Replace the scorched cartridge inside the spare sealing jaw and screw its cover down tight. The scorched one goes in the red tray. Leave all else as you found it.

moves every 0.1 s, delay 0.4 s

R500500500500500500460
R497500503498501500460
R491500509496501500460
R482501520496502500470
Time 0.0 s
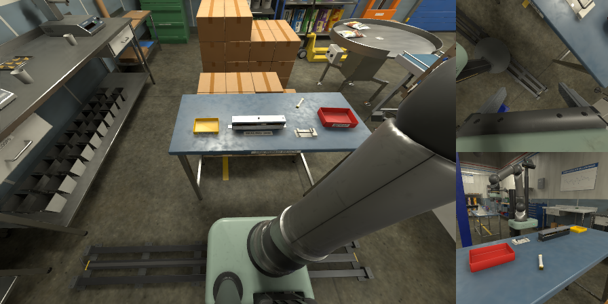C555 R626612318499600505564497576110e555518272

R472502530498504500500
R465502538500505500500
R462502541500506500500
R461502542500506500500
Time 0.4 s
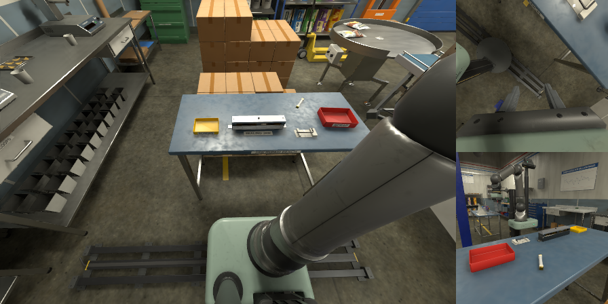C555 R623612321500600501565499576040e555518273

R461502543500505500500
R461501543500505500500
R461502543500506500500
R461502543500506500500
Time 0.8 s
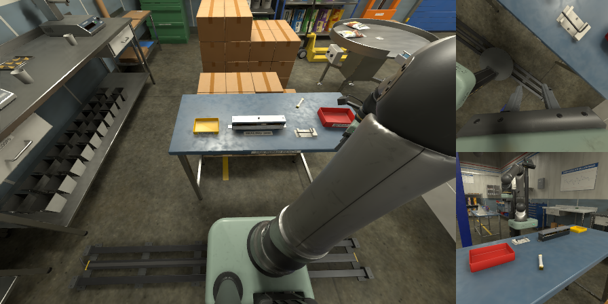C555 R610613336500600500571500571040e553519276

R462502543501506500478
R462503543501505500500
R462505542500505501500
R461507543500506501500
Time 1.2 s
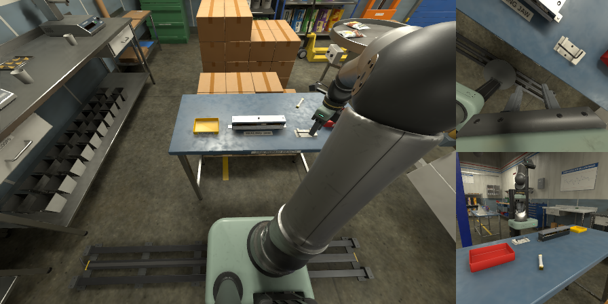C555 R593614355500600499577500564040e551520283

R461508542501506500500
R462509542501505500500
R462509542500505500500
R463509541500506500500
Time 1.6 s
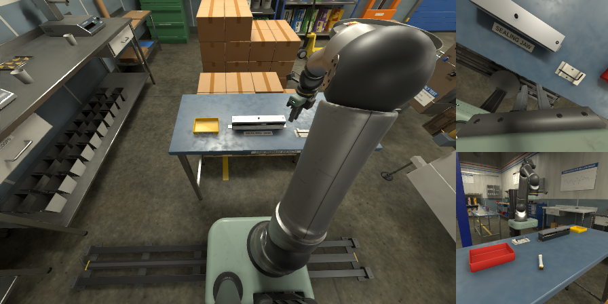C555 R573616377500600499583501556018e548524295

R465508539501505500500
R472507531501504500500
R481505521500503500500
R490502511
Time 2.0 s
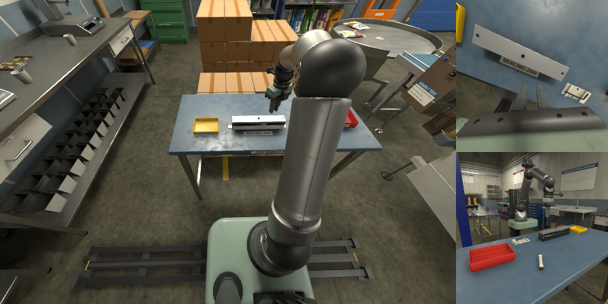C555 R558619393500600499587500550018e543532309

hold
hold
hold
R500500500
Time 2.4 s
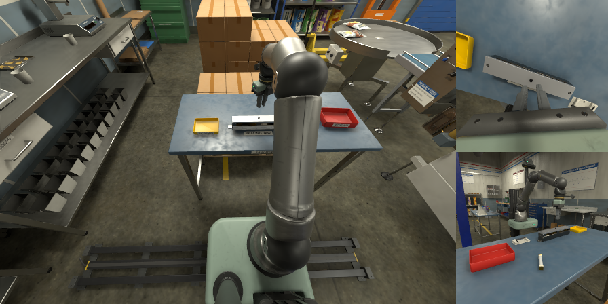C555 R545622408500600499590500544018e539540320

hold
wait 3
R501507498
R501515496
R502525494500501500500e504501501
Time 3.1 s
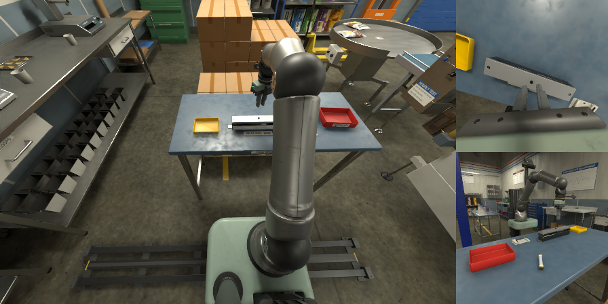C555 R545622408500600500590500544018e538541321

R503533492
R503532493
R501525496
R501515498
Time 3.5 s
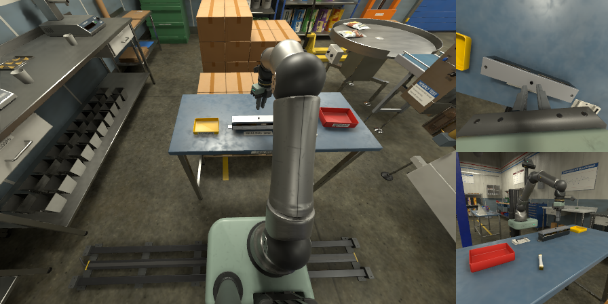C555 R545626408500600500590500544018e538541321

R501507499501500500482
hold
hold
hold
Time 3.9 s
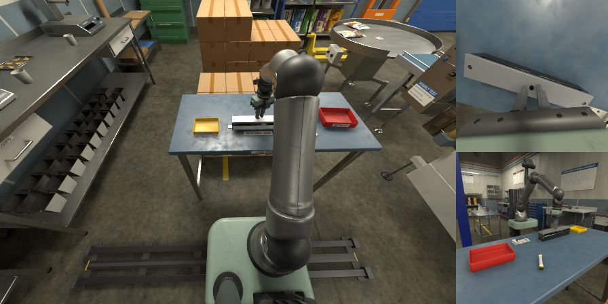C555 R546639405500600499590500543018e539542323

R500500501500496500500
R500500501500476500500
R500500501500455500500
R500500501500446500500
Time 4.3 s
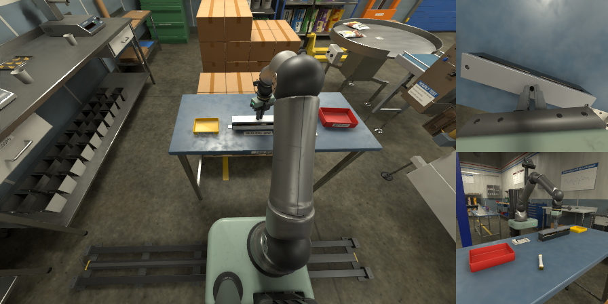C555 R546641404500600500590500543009e539542323

R500500501500444500500
R500500500500443500500e519501500
R500500500500443500500
R500500500500444501500
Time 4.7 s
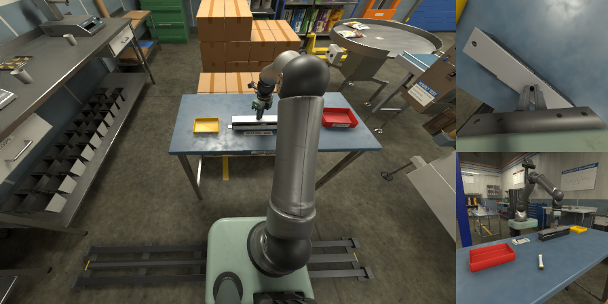C555 R546641404500600500569500573009e542542323

R500500499500444500500
R500500499500444500500
R500500499500444500500
R500500499499444500500e518505500
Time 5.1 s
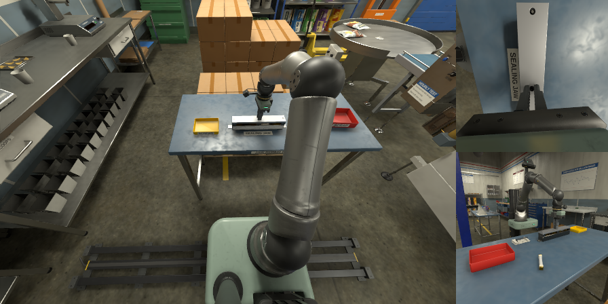C555 R546641405500600500478500597009e549543323

R500500498499443500500
R500500498499443500500
R501500498500444500500
R501500498500444500500
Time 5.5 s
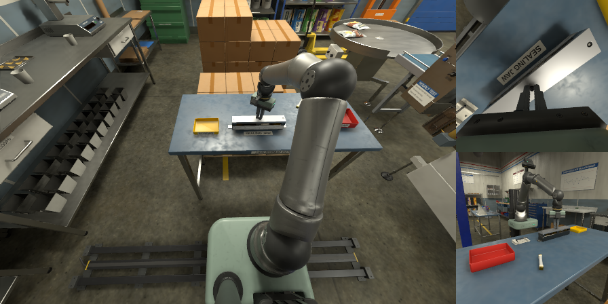C555 R546641405500600501411500546009e556544323

R501500498499444499500e518508501
R502500498499444499500
R502500498500444500500
R502500499500444500500
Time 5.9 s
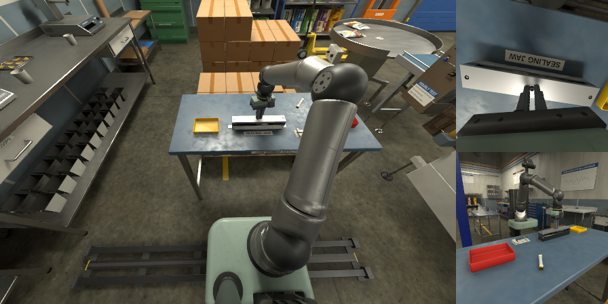C555 R546641405499600501408500461009e563546323

R502500499500443499500
R502500499500444499500e516511501
R503500500500444499500
R503500500500444500500
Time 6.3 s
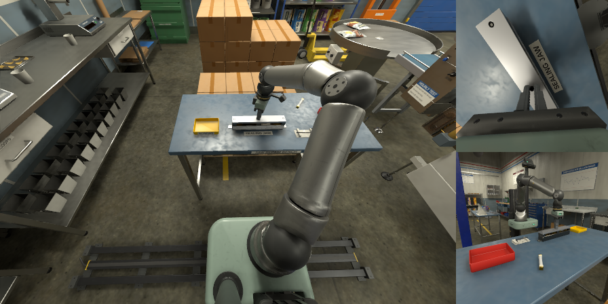C555 R546641405499600500470500404009e571550323

R502500500500448500500
R502500500500468499500
R502500501500489499500
hold
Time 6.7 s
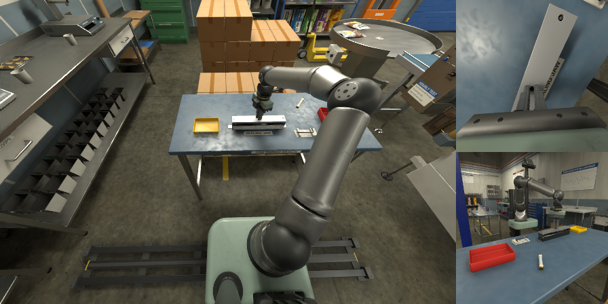C555 R546641405500600500554500416009e577555324

hold
R502500501501501500510
R502500501501501500507
hold
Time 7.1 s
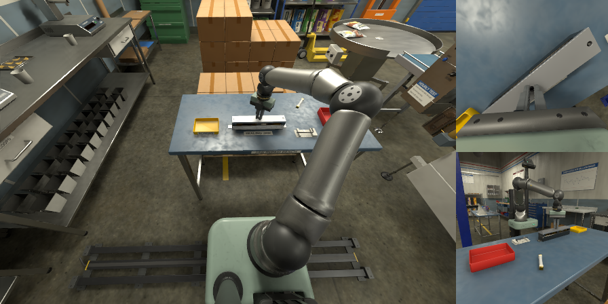C555 R546641404500600500583500444009e580557325

hold
R500500499500504499500
R500500500499524500500e495497500
R499500500500546500500
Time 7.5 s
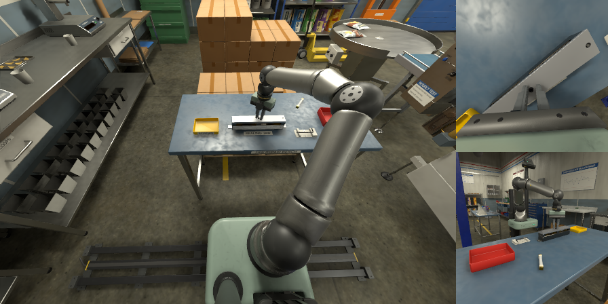C555 R546641405500600500583501444016e581557324

R499500500500555500500
R500499499500556500500e487490499
R501500500500556500500
R500500500500557500500
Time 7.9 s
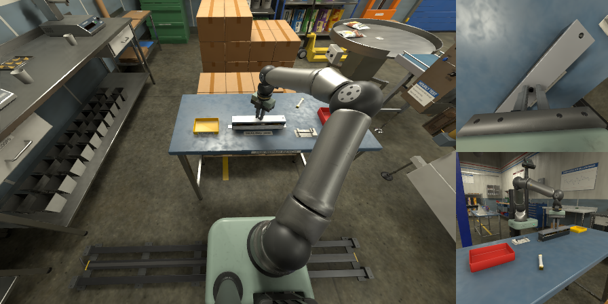C555 R546641405500600500572500431016e580557324

R499500500500557500500
R500500500500556500500
R500500500500556500500
R500500500500556501500e487494500
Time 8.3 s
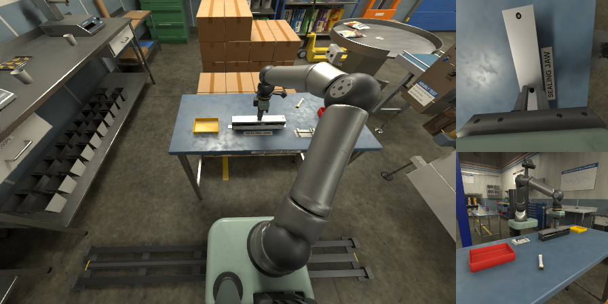C555 R546641404500600500484500401016e573552324

R500500500500556501500
R500500500500556500500
R499500500499556500500
R500500500500557500500e487496500
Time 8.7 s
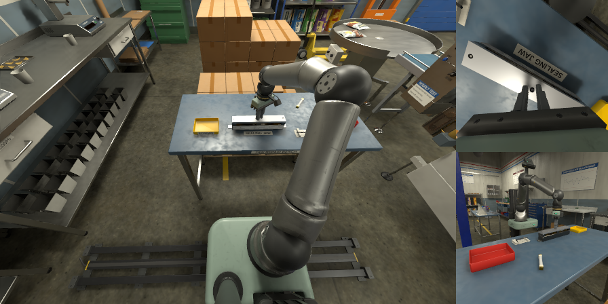C555 R546641404500600500420500440016e565547323

R501500500500557500500
R500500500500556500500
R499499501500556500500
R500499500500556500500
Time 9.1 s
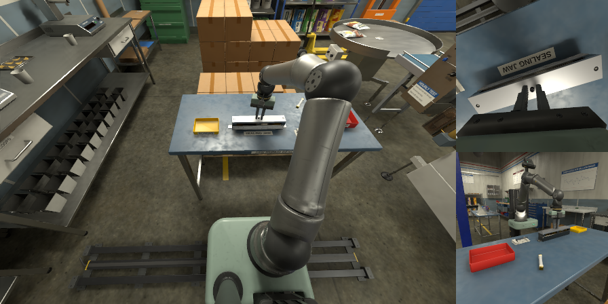C555 R546641404500600500402500522016e559545323

R501500500500556500500
R500501500500556500500
R500500500500556500500e487499500
R500500500500556500500
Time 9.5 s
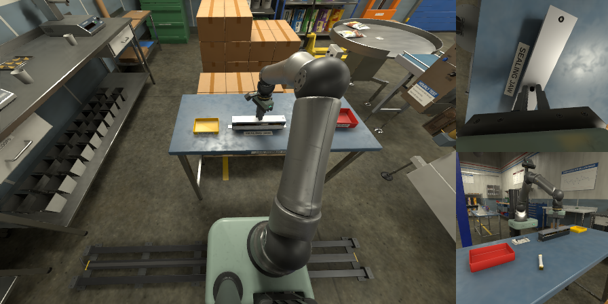C555 R546640405500600500465500594016e552543323

R500500500500557500500
R499500500500553500500
R500500500500532500500
R501500500500510500484
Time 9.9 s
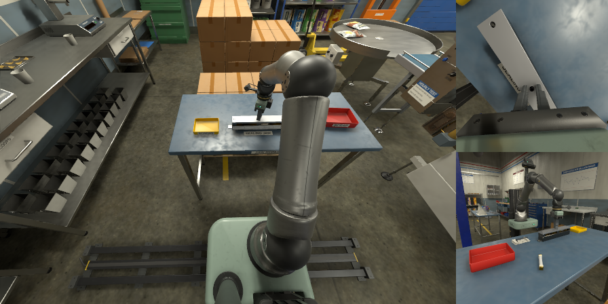C555 R546641405500600500549500587016e545542323

hold
R501500500
hold
R501500500500496500500
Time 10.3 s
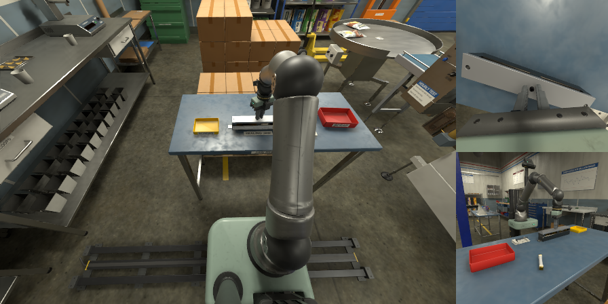C555 R546641405500600500590500544016e539543323

R501500500500476500500
R501500500500454500500
R501500500500445500500e518500499
R501500500500444500500
R501500500500443500500
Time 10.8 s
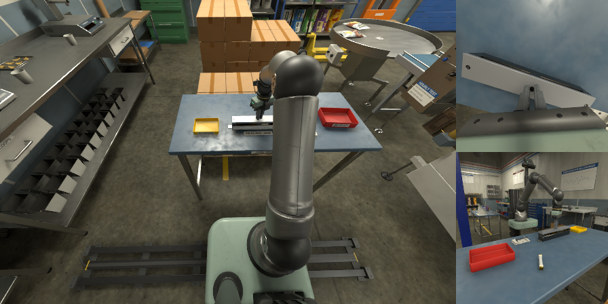C555 R546641405500600500589500545009e539543323

R501500500500443500500
R501500500500443500500
R501500500500443500500e518502499
R501500500500444500500
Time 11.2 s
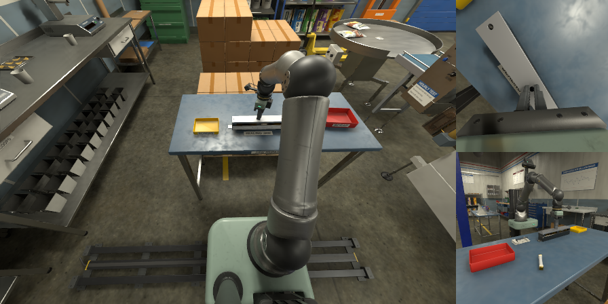C555 R546640405500600500542500591009e546543323

R501500499500444500500
R501500499500443500500
R501500499500443500500
R501500499500444500500e519506500
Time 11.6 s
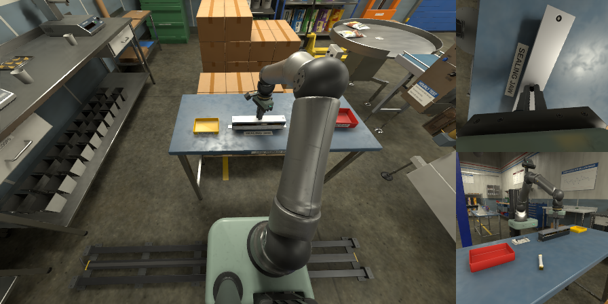C555 R546641405500600500448500585009e553543323

R501500499500444500500
R501500499500443500500
R501500499500443500500
R501500499500444500500
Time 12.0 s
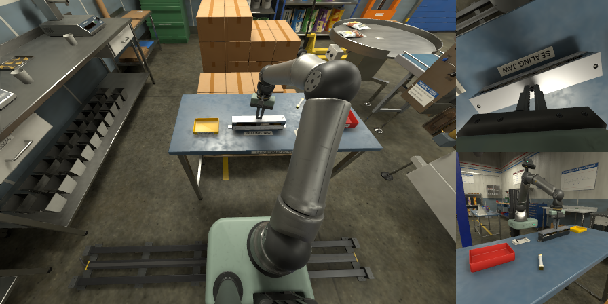C555 R546641405500600500403500525009e559545323

R501500499500444499500e518510502
R501500499500444499500
R501500499500444500500
R501500499500443500500
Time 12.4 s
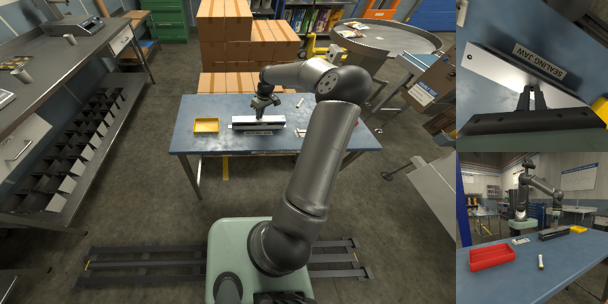C555 R546640405500600500425500434009e567548323

R501500499500443500500
R501500500500443500500
R501500500500448500500e515513502
R501500500500468500500
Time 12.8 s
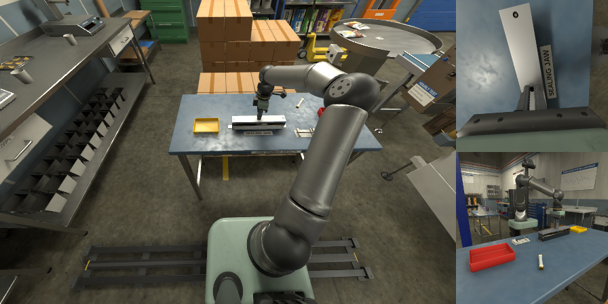C555 R546640405500600500502500400009e574552324

hold
hold
hold
R501500500500500500510
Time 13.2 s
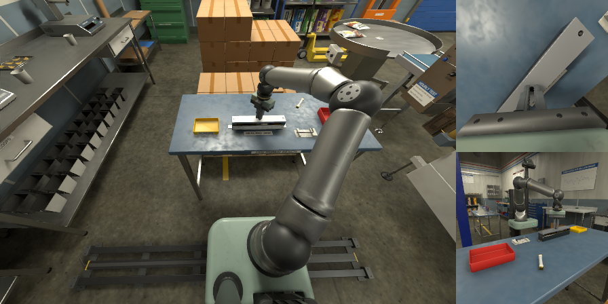C555 R546640405500600500577500436009e580557325

R501500500500500499507
hold
hold
R500500500500514501500
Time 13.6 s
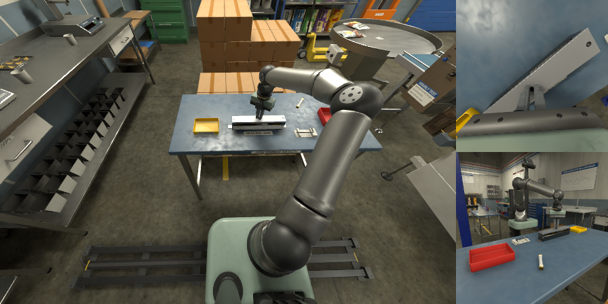C555 R546640405500600500583500444009e581558325

R500500500500537501500
R500500500500551500500
R499500500500555499500e486489498
R500500500500556500500
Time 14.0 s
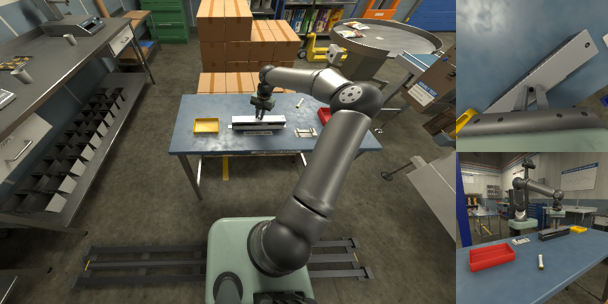C555 R546640405500600500581500441016e581558325

R500500500500557500500
R500499499500557500500
R500500500500556500500
R501500500499556500500e487494500
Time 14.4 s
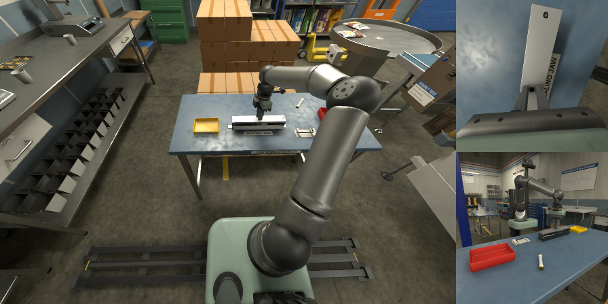C555 R546640405500600500517500401016e576553324

R500500501500556500500
R500500500500557500500
R499500499500557500500
R500500500500556500500
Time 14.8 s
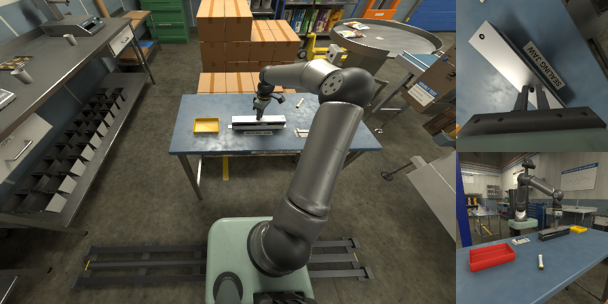C555 R546640405500600500435500424016e568549323

R500500500500556500500e487496500
R500500500500556500500
R500500500500556500500
R500500500500556500500
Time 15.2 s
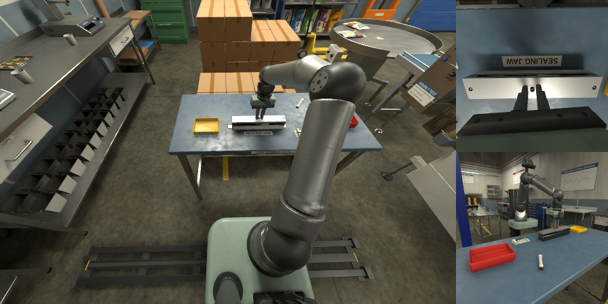C555 R546641405500600500400500490016e561546323

R500500500500556500500
R500500500500556500500
R500500500500557500500
R500500500500557500500e488499500
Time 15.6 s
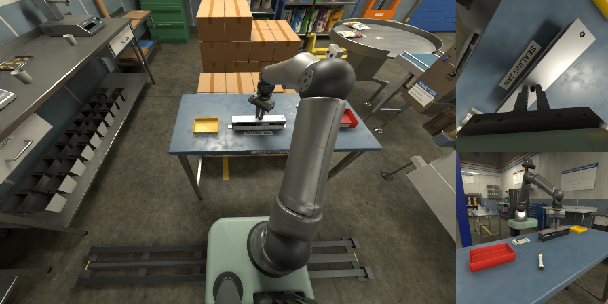C555 R546641405500600500428500570016e554544323

R500500500500556500500
R500500500500556500500
R500500500500556500500
R500500500500543500500
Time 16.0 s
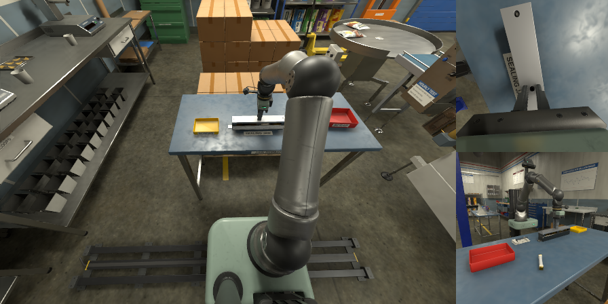C555 R546641404500600500519500598016e547543323

R500500500500520500500
R500500500500505500484
hold
hold
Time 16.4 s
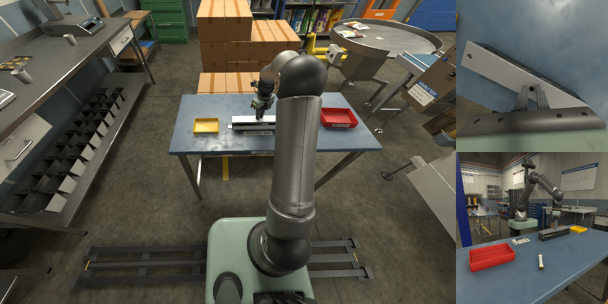C555 R546640404500600500586500552016e541542323

hold
R501500501500486500500
R501500501500463500500
R501500501501449500500
R500500500501444500500e518500498
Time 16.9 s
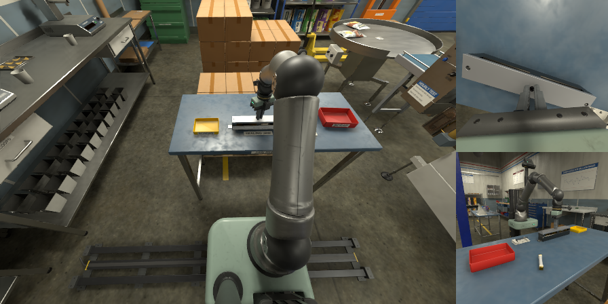C555 R546640404500600500590500543009e539542323

R500500500500443500500
R500500500500443500500
R500500500500443500500
R500500500500444500500
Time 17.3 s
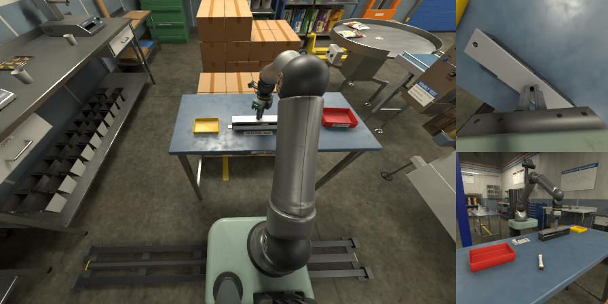C555 R546640405500600500561500579009e543542323

R500500499500444500500
R500500499500443500500e519503500
R500500499500444500500
R500500499500444500500
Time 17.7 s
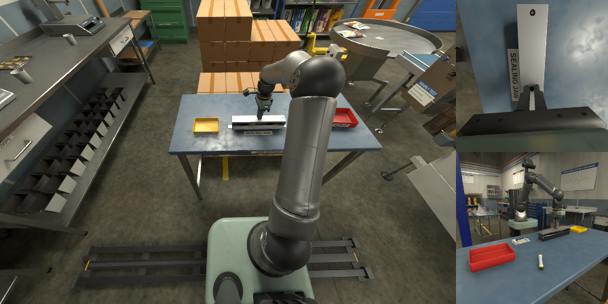C555 R546640405500600500478500597009e550543323

R501500499500444500500
R501500499499443500500
R501500499499443500500
R501500499500444500500e518507501
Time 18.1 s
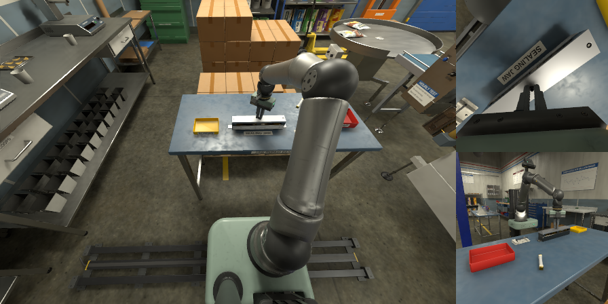C555 R546640405500600500416500555009e557544323

R501500499500444500500
R502500499500444499500
R502500499500444499500e517509501
R502500499500443500500
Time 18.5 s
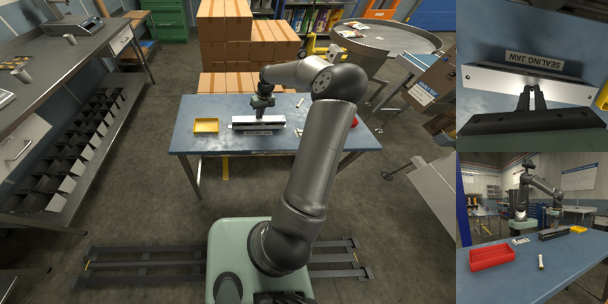C555 R546640405500600500404500471009e564547323

R502500499500444500500
R502500499500444499500
R502500500500444499500
R502500500500444500500e516514502
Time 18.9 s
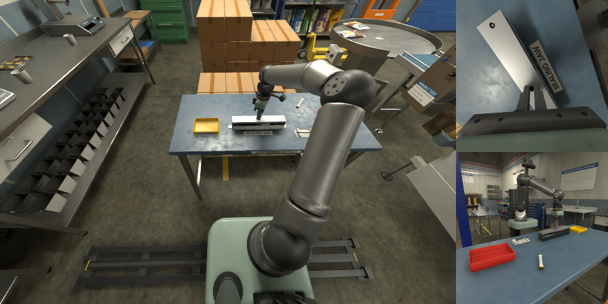C555 R546640405500600500470500404009e571550324

R502500500500456500500
R502500500500480500500
hold
hold
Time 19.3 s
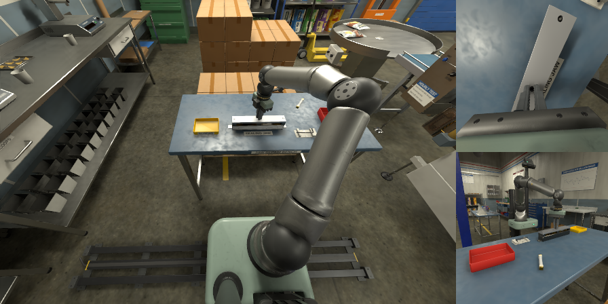C555 R546640405500600500545500411009e578555324

R502500500500500499510
R502500500500500500507
R500500500500501500500
hold
